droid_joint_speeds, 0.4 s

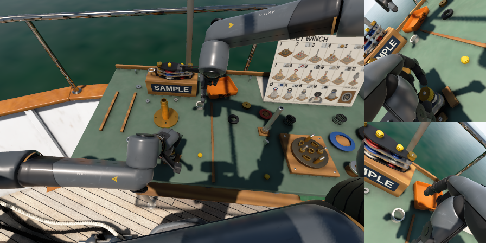R joints 104 66 -110 103 -113 61 -87, 581 -186 164, 0 0 -100, 91 -42 0, 71, tips 17 -13 122, 29 105 124, 6 44 75, -13 40 67. L joints 54 50 -92 133 13 -67 77, 394 -18 58, 1 2 -100, -84 54 0, 16, tips 17 -24 108, 26 -69 109, 6 -44 74, -13 -41 66. Torso joints 713. Base. Head -10 54. Camera 122 -13 609, 58 -10 -81, -17 -99 0

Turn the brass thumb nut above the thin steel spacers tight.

[0.00, 0.00, 0.00, 0.00, 0.00, 0.00, 0.00, 0.26, 0.000, 0.000, 0.000, 0.000, 0.000, 0.000, 0.000, 0.000, 0.000, 0.000, 0.000, 0.000, 0.00, 0.00, 0.00, 0.02, 0.00, 0.00, -0.01, 0.91, 0.001, -0.012, 0.000, 0.000, 0.014, 0.002, 0.000, 0.000, 0.000, 0.000, 0.000, 0.000, 0.000, 0.000, 0.000, 0.000, 0.00, 0.00]
